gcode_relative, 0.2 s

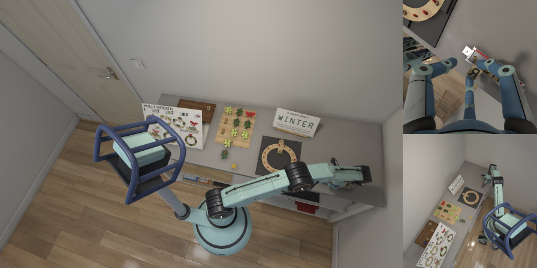R 303 -517 933, 14 32 -94, 7 -95 -31, 39, tips 0 -35 146, 21 11 147, -20 11 147. Base. Camera -190 -159 2266, 42 27 -87, 26 -95 -17

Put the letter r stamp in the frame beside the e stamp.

G91 G1 X7.8 Y-2.3 Z-9.5 A0.4 B-0.1 C0.4 S23.8
